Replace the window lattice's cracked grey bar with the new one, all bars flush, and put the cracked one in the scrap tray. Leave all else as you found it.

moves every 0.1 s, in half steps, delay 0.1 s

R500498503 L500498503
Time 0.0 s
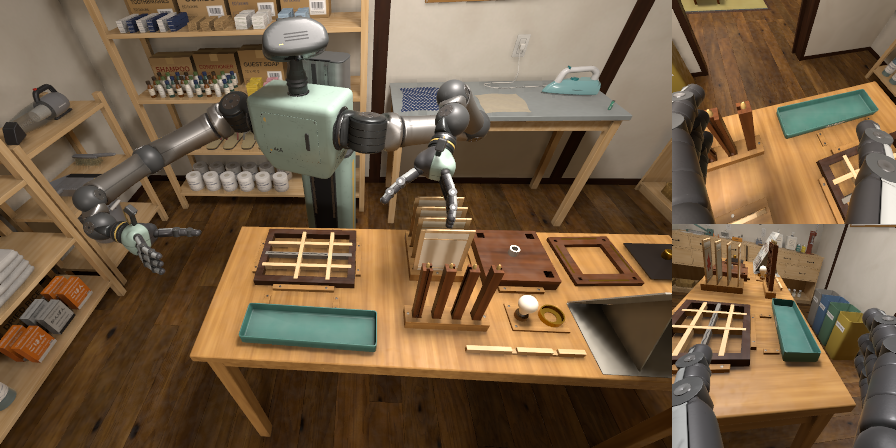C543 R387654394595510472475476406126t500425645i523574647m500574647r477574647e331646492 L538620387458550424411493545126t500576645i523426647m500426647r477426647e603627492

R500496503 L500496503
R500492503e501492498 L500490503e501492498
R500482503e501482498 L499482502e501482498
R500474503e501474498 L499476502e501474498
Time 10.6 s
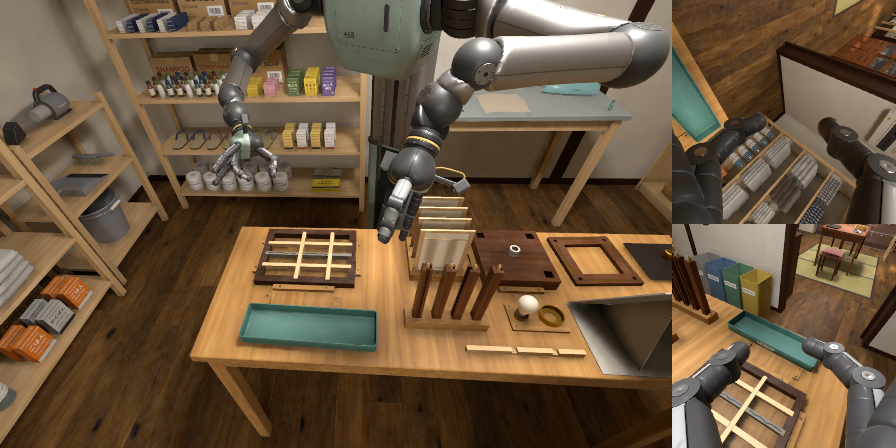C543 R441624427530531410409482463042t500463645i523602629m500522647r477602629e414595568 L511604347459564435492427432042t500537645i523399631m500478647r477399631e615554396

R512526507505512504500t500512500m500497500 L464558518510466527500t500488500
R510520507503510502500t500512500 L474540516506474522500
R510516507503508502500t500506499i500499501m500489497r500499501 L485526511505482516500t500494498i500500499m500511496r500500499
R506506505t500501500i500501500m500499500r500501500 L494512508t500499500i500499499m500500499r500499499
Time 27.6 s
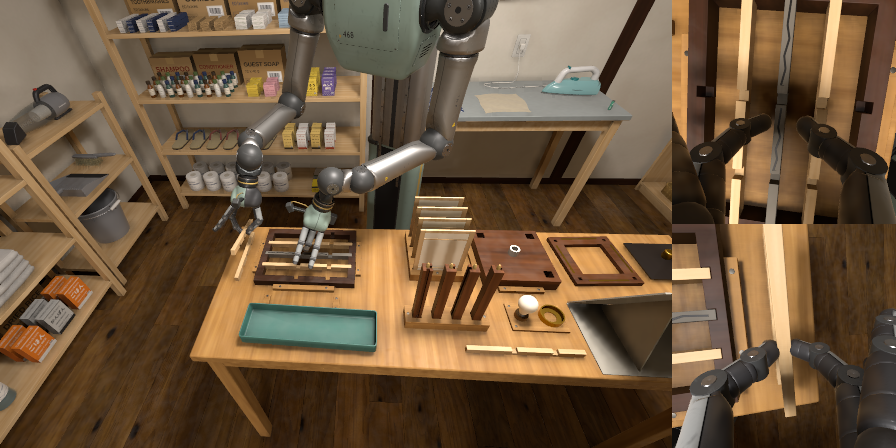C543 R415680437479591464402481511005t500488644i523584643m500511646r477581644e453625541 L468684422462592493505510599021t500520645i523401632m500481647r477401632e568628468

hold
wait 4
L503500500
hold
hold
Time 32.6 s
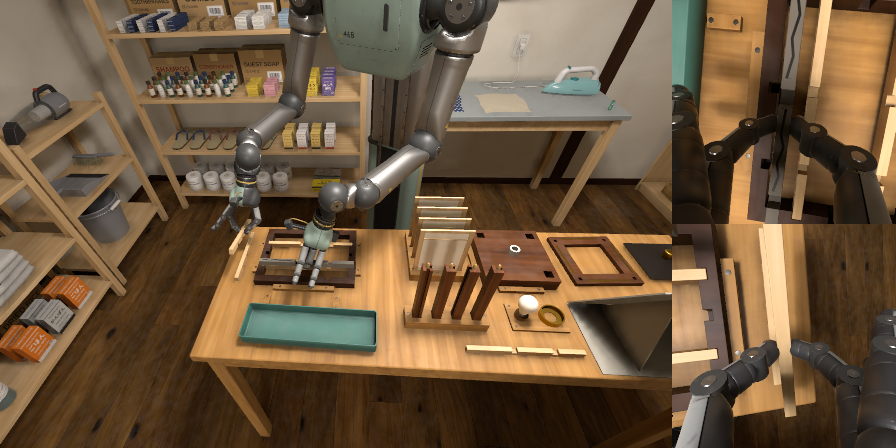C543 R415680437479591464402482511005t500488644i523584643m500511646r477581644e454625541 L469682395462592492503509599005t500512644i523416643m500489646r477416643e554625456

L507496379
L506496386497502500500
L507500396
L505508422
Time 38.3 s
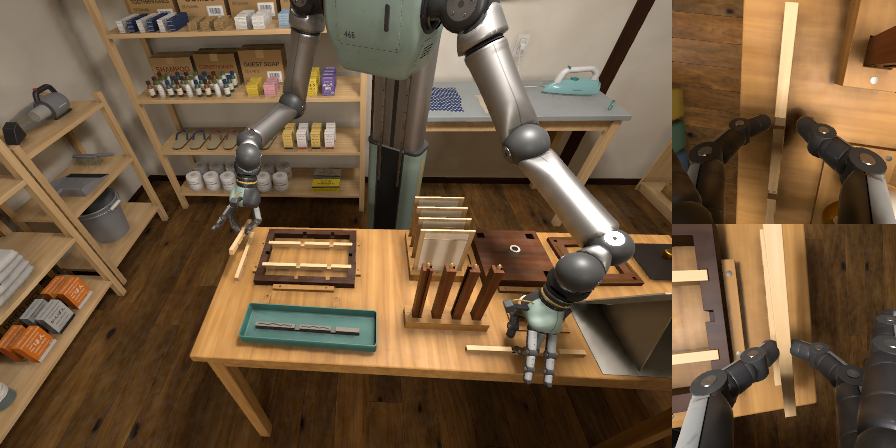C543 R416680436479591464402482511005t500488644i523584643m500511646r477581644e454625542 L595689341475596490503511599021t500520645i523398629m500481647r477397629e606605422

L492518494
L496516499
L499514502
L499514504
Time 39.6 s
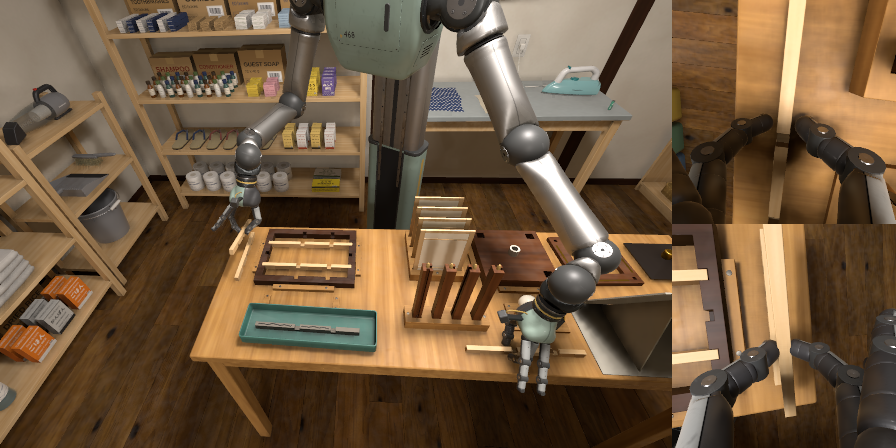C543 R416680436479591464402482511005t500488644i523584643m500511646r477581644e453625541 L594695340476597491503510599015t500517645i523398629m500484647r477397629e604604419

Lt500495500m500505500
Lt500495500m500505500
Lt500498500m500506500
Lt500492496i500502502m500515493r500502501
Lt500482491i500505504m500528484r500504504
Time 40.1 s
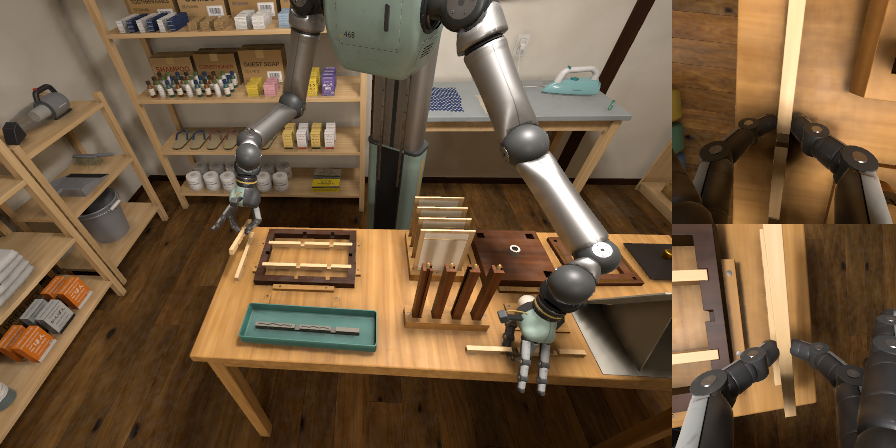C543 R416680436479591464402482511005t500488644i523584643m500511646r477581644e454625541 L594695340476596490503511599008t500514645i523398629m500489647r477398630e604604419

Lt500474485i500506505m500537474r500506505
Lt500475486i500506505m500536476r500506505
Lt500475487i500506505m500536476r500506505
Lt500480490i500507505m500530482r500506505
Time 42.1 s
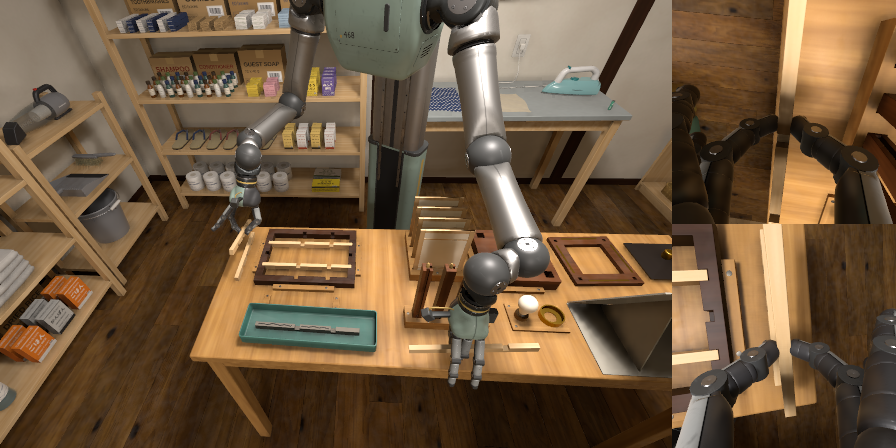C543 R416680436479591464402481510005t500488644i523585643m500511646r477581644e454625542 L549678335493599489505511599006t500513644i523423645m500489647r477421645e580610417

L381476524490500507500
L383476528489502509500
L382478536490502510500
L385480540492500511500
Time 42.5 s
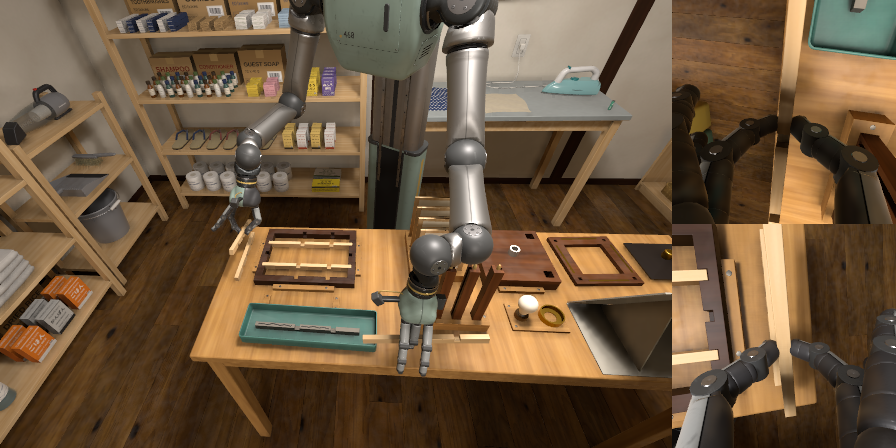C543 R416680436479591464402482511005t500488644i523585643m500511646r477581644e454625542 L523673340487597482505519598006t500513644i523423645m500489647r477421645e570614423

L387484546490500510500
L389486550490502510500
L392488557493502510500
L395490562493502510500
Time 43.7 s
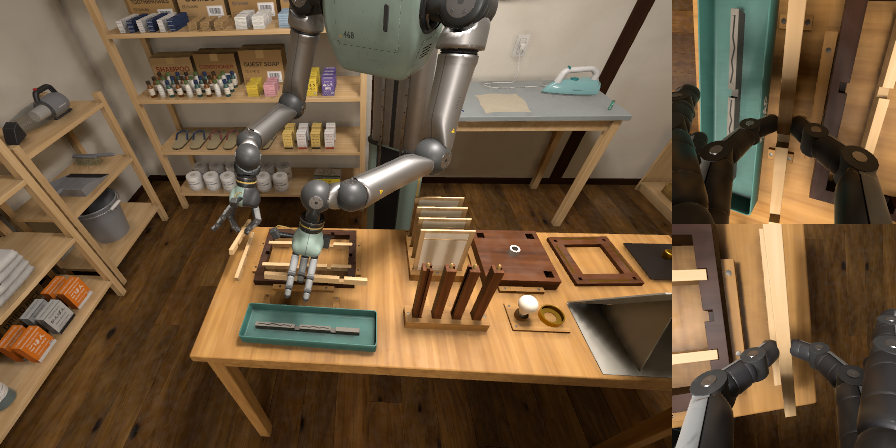C543 R415680436479591464402482511005t500488644i523585643m500511646r477581644e454625542 L465676390475595479503523597006t500513644i523423645m500489647r477421645e557622442

L470530612511500495500
L477530602512500494500
L483530591512500494500
L491526573509500494500
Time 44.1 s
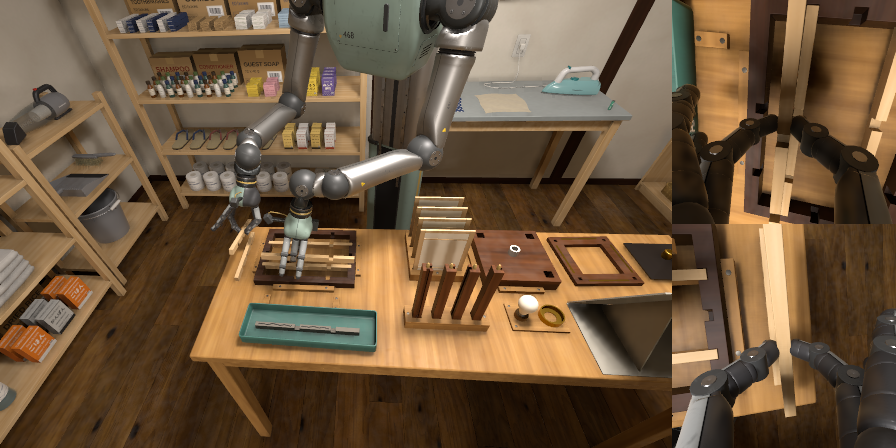C543 R415680437479591464402482511005t500488644i523585643m500511646r477581644e454625542 L459683412480597487504514599006t500513644i523423645m500489647r477421645e554624450

L496520554507500498500
L500516537504502498500
L502510521
L501504508
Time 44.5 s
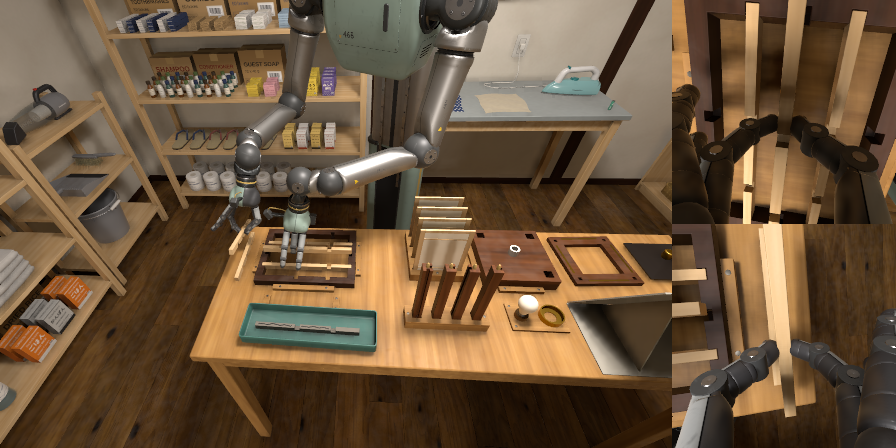C543 R415680437479591464402482511005t500488644i523585643m500511646r477581644e454625542 L458687421482598490505511599006t500513644i523423645m500489647r477421645e554625453

hold
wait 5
L503498500
hold
hold
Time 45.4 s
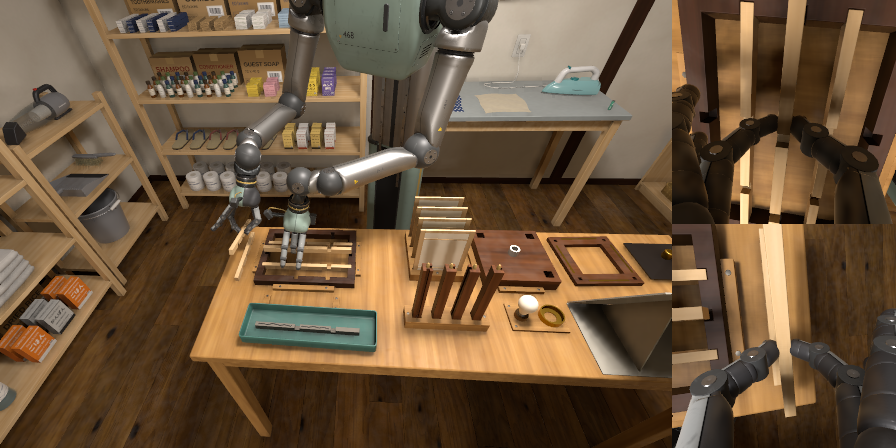C543 R415680437479591464402482511005t500488644i523585643m500511646r477581644e454625542 L458687421481598490505511599006t500513644i523423645m500489647r477421645e554625453

hold
L503500502
L503500502502500501500
L503502502
L502504501
L502508501
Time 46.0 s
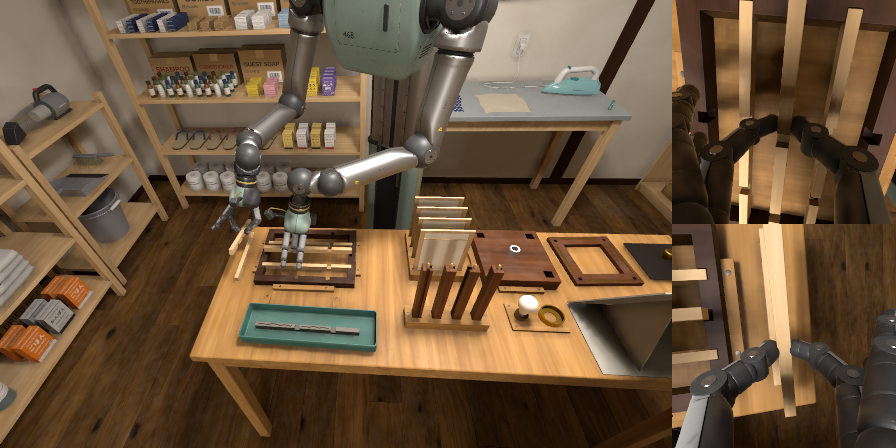C543 R415680437479591464402482511005t500488644i523585643m500511646r477581644e454625542 L458688421481598491505510599006t500513644i523423645m500489647r477421645e554625453

L502508501e497496488
L503510502
L503510500
L503510500
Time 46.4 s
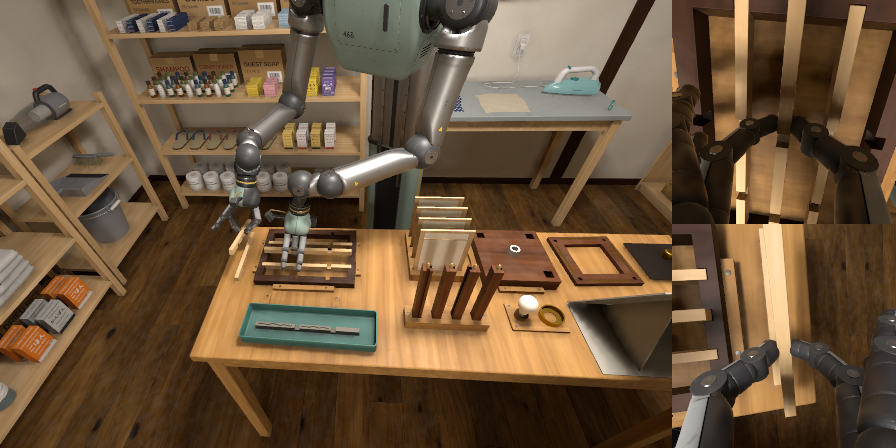C543 R415680437479591464402482511005t500488644i523585643m500511646r477581644e454625542 L458690421481598491505511599006t500513644i523423645m500489647r477421645e554624451

L502508501
L502508501
L503510500
L503510500
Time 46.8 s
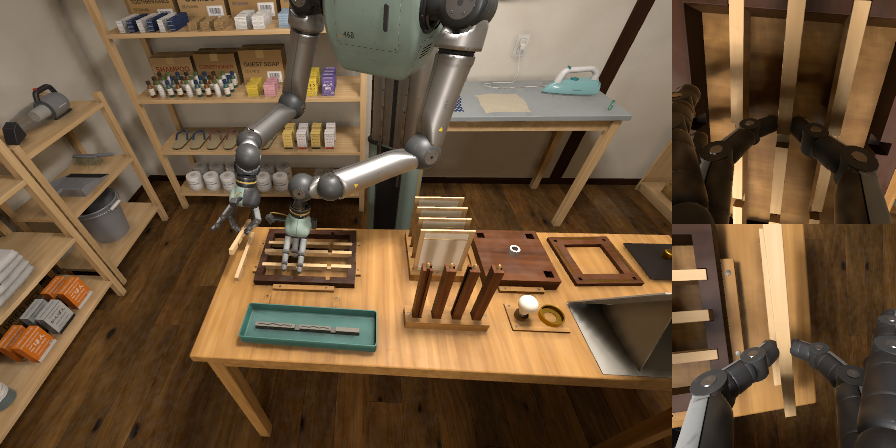C543 R415680437479591464402482511005t500488644i523585643m500511646r477581644e454625542 L458692421481598491505511599006t500513644i523423645m500489647r477421645e554624451

L502508501
L502504501
hold
hold
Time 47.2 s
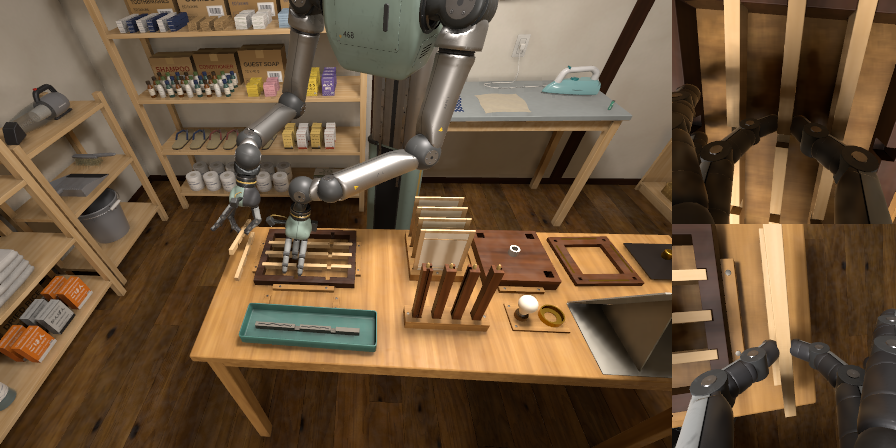C543 R415680437479591464402482511005t500488644i523585643m500511646r477581644e454625542 L458694421481598491505511599006t500513644i523423645m500489647r477421645e554624450

L502500501t500491497m500514494
Lt500497499m500505498
L502500501t500501500m500499500
hold
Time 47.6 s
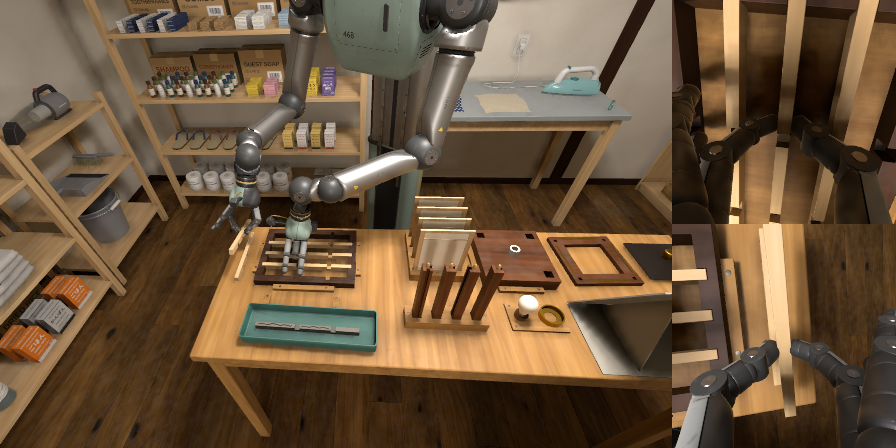C543 R415680437479591464402482511005t500488644i523585642m500511646r477581644e454625542 L458694421481598491505511599008t500514645i523423645m500488647r477421645e554624450

Lt500501500
Lt500501500m500500499
Lt500503500m500498500
Lt500507500i500492496m500493500r500492496
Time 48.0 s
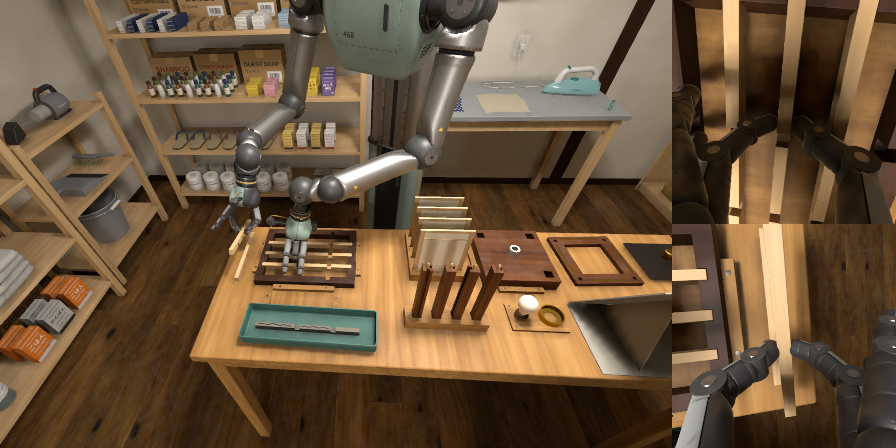C543 R415680437479591464402482511005t500488644i523585642m500511646r477581644e454625542 L458694421481598491505511599011t500516645i523423645m500487647r477421645e554624450

Li500486492r500486492
Lt500503500i500481488m500496500
Li500485490r500486491
L502484497i500489492r500480486
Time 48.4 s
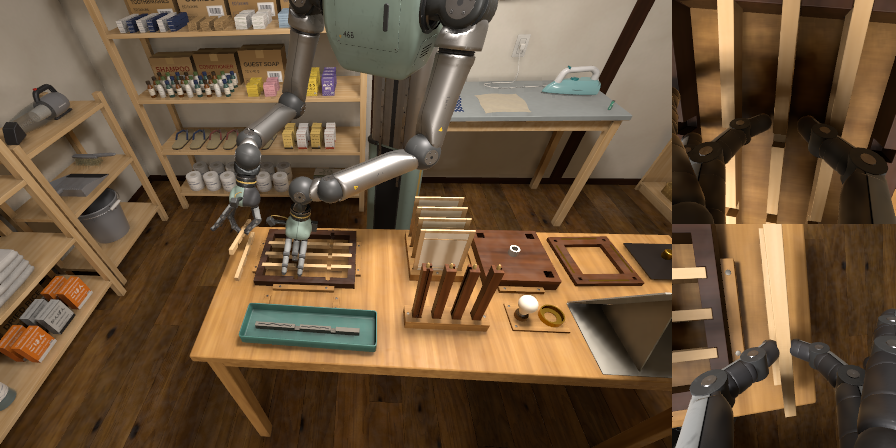C543 R415680437479591464402482511005t500488644i523585642m500511646r477581644e454625542 L458695422481598491505510599022t500521645i523405635m500481647r477417643e554624450

L502468497i500493495r500476481
R514498498 L505458494r500484487
R531500495503500500500 L513456489497500500500i500498498r500496496
R555502493506502499500 L526458474496498502500i500499499
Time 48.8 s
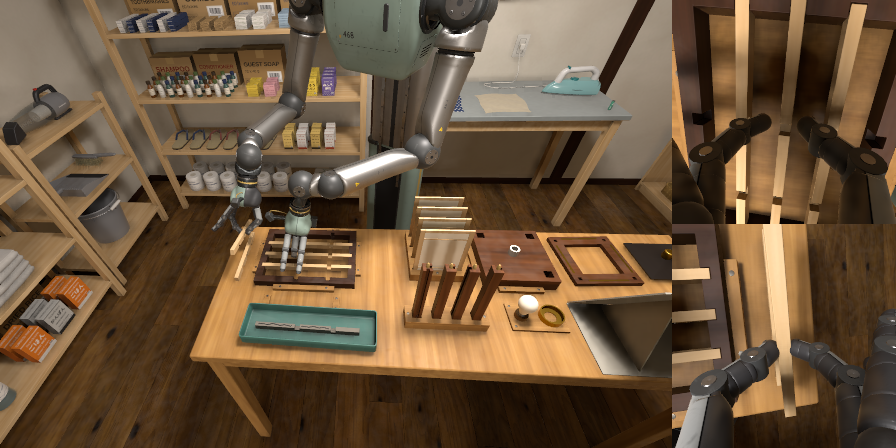C543 R418680436479591465402482510005t500488644i523585642m500511646r477581644e454625541 L459687420481598490505511599022t500521645i523398630m500481647r477397629e555625453

R577502489508502499500 L545464456493498502500r500500499
R595504485512502497500 L562468436490498503500
R611504480512500497500 L573470420488498503500r500497497
R619506480512500497500 L578472413486498505500
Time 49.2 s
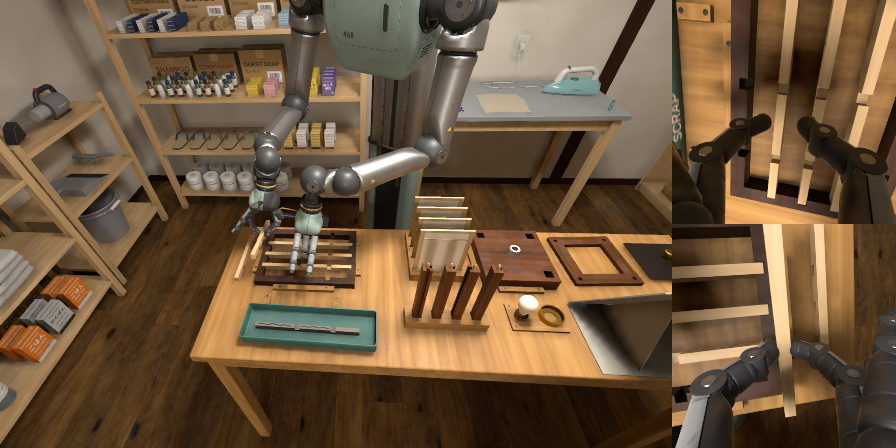C543 R438682433481594472402483510005t500488644i523585642m500511646r477581644e458626538 L471679407479596483503518598022t500521645i523398629m500481647r477400632e564626453

R617506482514502495500 L577472415486498505500r500496496e549500487
R617504482514502495500 L578472416486496505500e546498484
R620504481514502495500 L577472415486496505500e542498486
R615506482514502495500 L570476425488498503500e537496490
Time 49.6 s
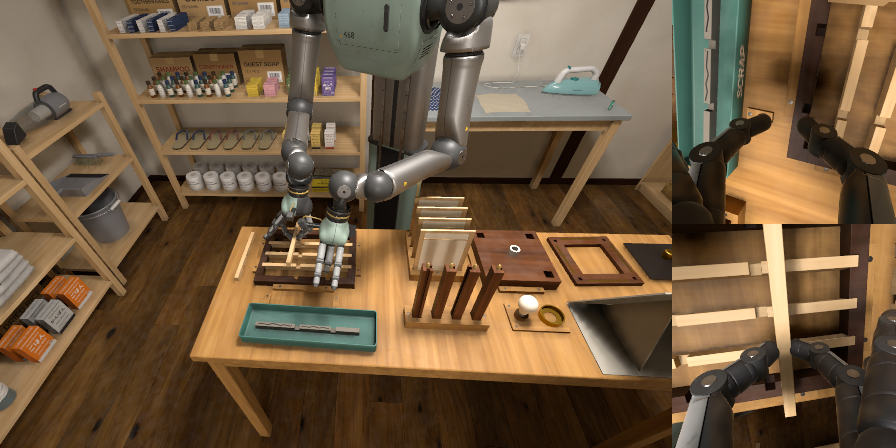C543 R464683429484597482402485510005t500488644i523585642m500511646r477581644e463626528 L488674388475593473500528596022t500521645i523398629m500481647r477400632e575626451

R606506483512500497500 L559478436490498503500e528496488
R587508486510500497500 L544482453493498502500
R560514492507502498500 L528488471494498501500
R534518498504500498500 L515492486
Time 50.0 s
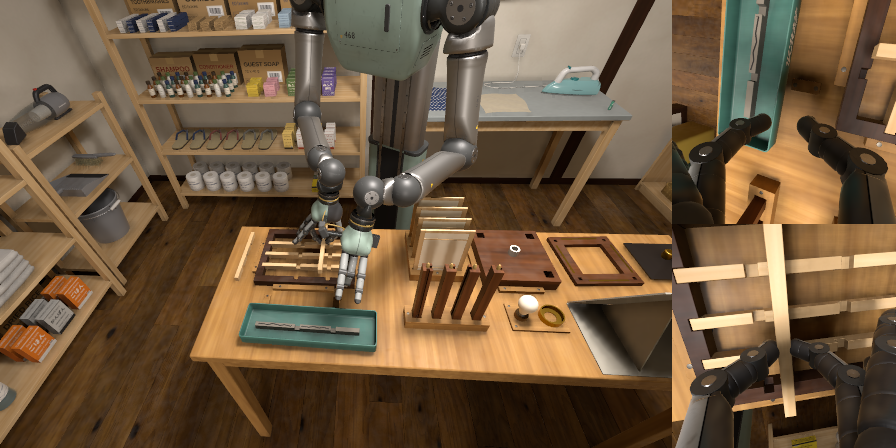C543 R483686426485598490401486510005t500488644i523586642m500511646r477581644e469625519 L498670377474591468498533594022t500521645i523398629m500481647r477400632e580626450

R517518500
R506512502501500498500
R502504501
hold
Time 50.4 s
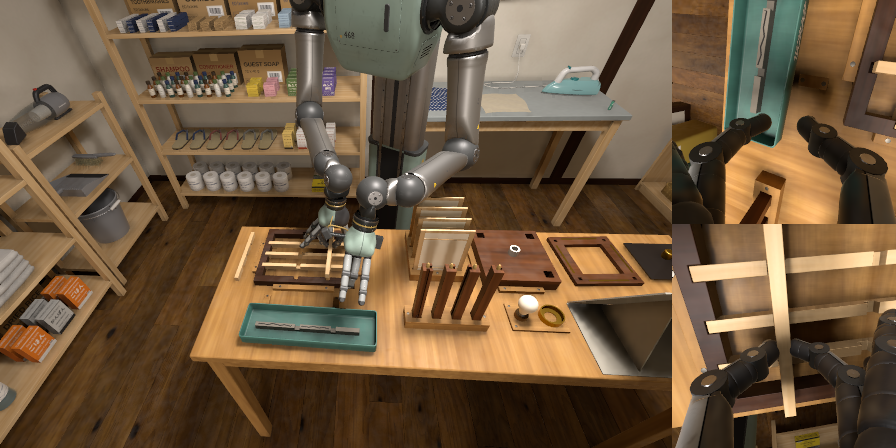C543 R485689426486599491401487510005t500488644i523586642m500511646r477581644e470625517 L499670376474591467498533594022t500521645i523398629m500481647r477400632e580626449

hold
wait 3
L498498503
hold
hold
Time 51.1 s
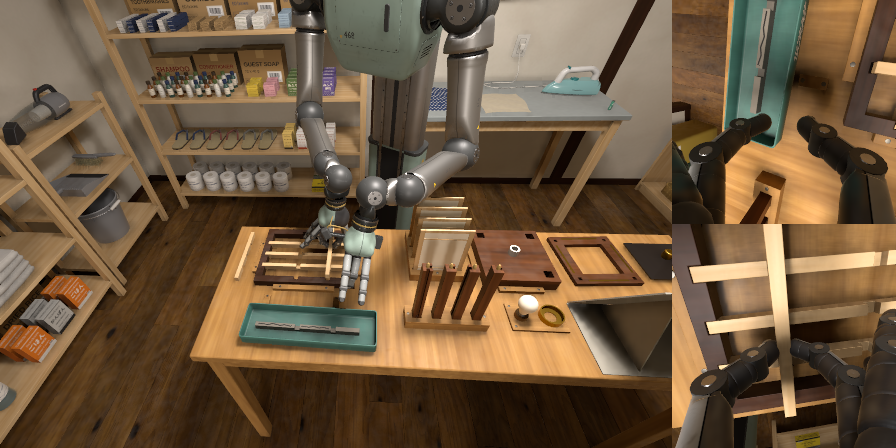C543 R485689426486599491401487510005t500488644i523586642m500511646r477581644e470625517 L499670376474591467498533594022t500521645i523398629m500481647r477400632e580626449

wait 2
R499500502
R499502502
R500504503
R500506503
R500508503
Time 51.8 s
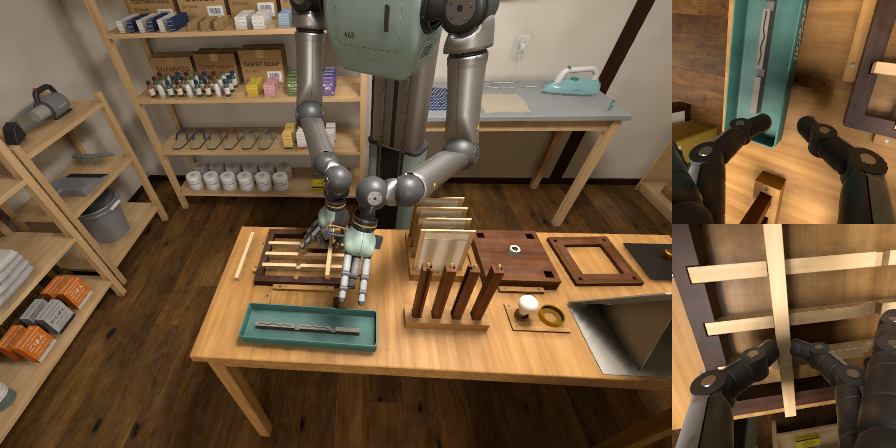C543 R485690426486599491401487510005t500488644i523586642m500511646r477581644e470625517 L499670376474591467498533594022t500521645i523398629m500481647r477400632e580626449

R499510502500500500500
R499510502
R500510503
R500510503
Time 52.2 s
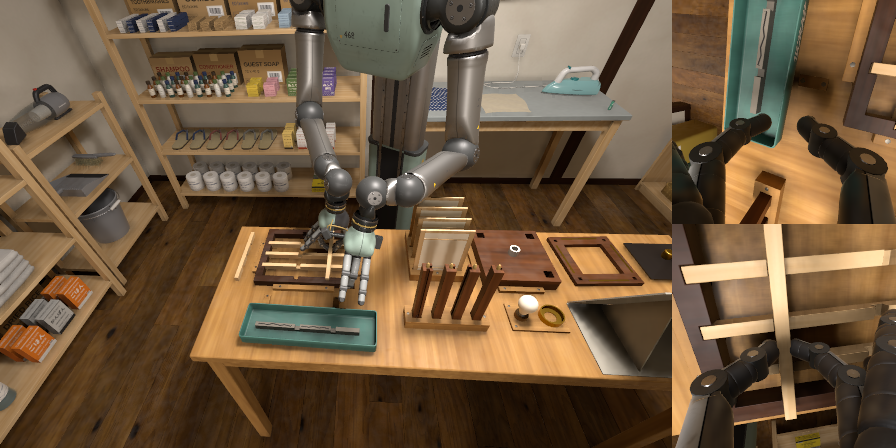C543 R485692425486599491401487510005t500488644i523586642m500511646r477581644e470625517 L499670376474591467498533594022t500521645i523398629m500481647r477400632e580626449

R500510503
R500508503
R500506503
hold
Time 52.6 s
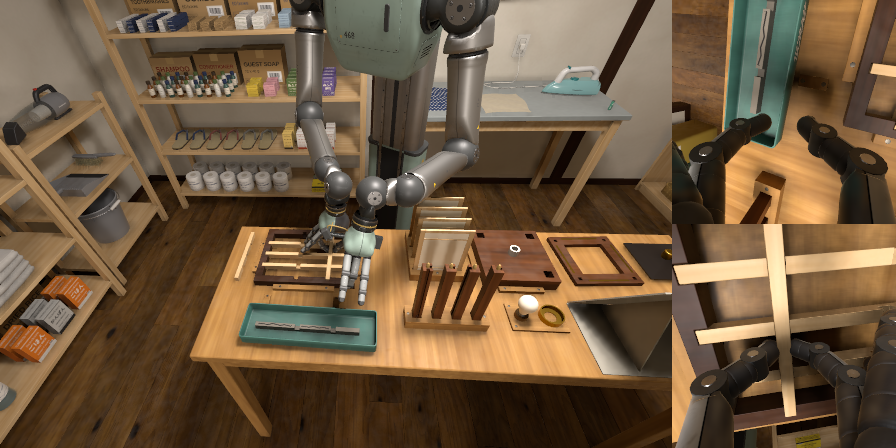C543 R485694426486599491401487510005t500488644i523586642m500511646r477582644e470624516 L499670376474591467498534594022t500521645i523398629m500481647r477400632e580626449

hold
Rt500521490m500465478r500500499
R500502503501500498500t500510496i500501499m500483492r500499500
Rt500499500i500501500m500499500r500500501
Rm500501500r500501500
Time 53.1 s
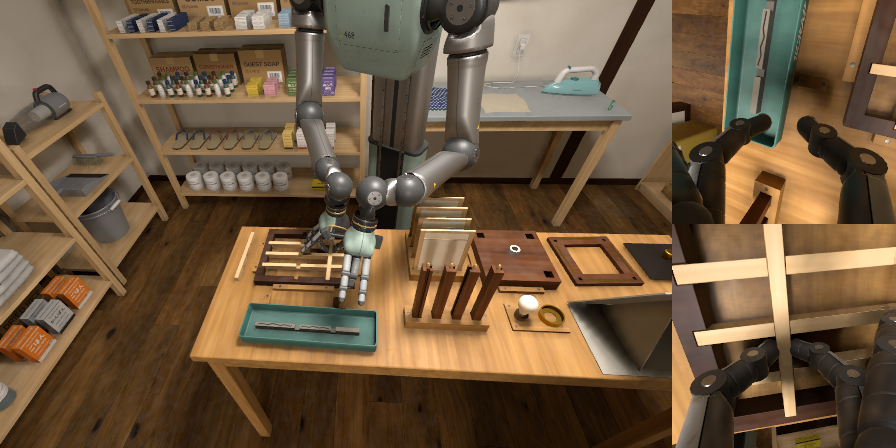C543 R485695426486599492401487510006t500487644i523585643m500511646r477582643e470624516 L499670376474591467498533594022t500521645i523398629m500481647r477400632e580626449

Ri500501499r500499501
R499500502t500499499m500500499r500498501
Rt500498500m500501500r500501500
Rt500494500i500503499m500505500r500502498
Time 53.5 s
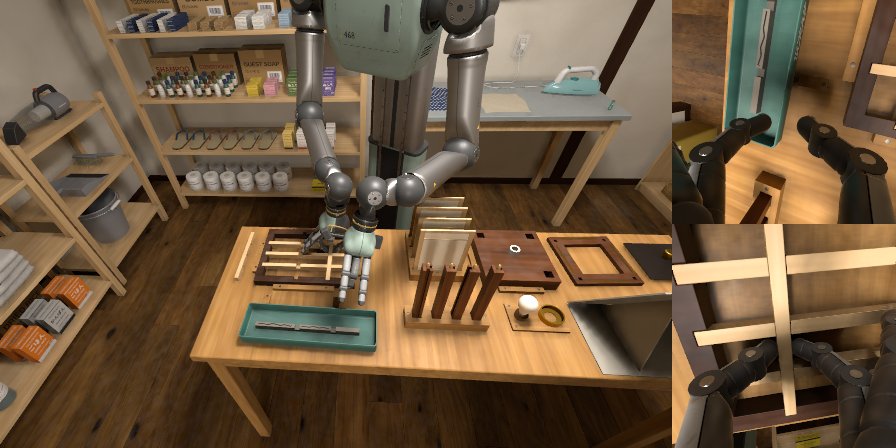C543 R485695425486599492401487510010t500485644i523586642m500514646r477583644e470624516 L499670376474591467498534594022t500521645i523398629m500481647r477400632e580626449

Rt500493501i500510493m500506500r500509494
Rt500495501i500510493m500504500r500515489
R500496503i500509493r500514490
R500480503r500510492
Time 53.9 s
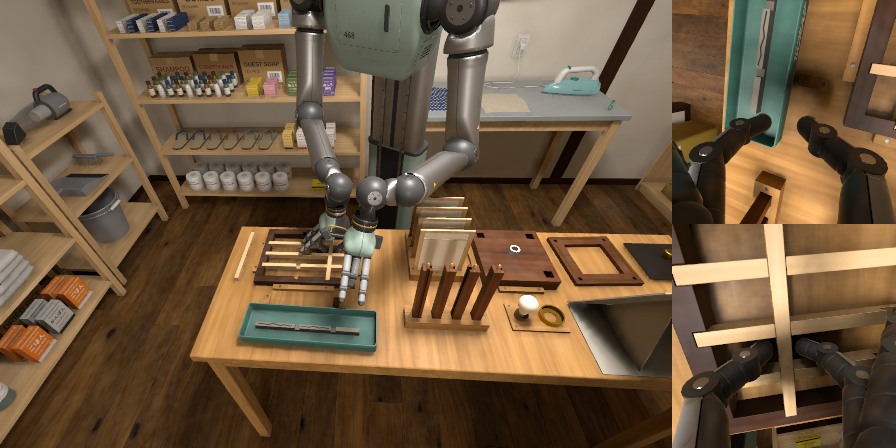C543 R485695425486599492401487510021t500480645i523593637m500519646r477594636e471624516 L499670376474591467498533594022t500521645i523398629m500481647r477400632e580626449

R498464503i500504497r500506495
R482460504i500504497
R464466506i500504497
R432478508i500504496
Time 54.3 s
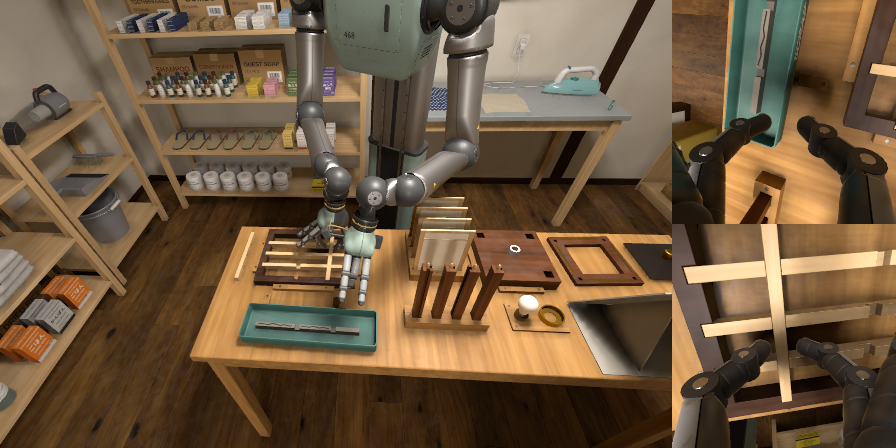C543 R483688426486599492401487510022t500479645i523598634m500519646r477602630e470625518 L499670376474591467498533594022t500521645i523398629m500481647r477400632e580626449

R403490511i500504496
R383498514
R375498512
R372498513
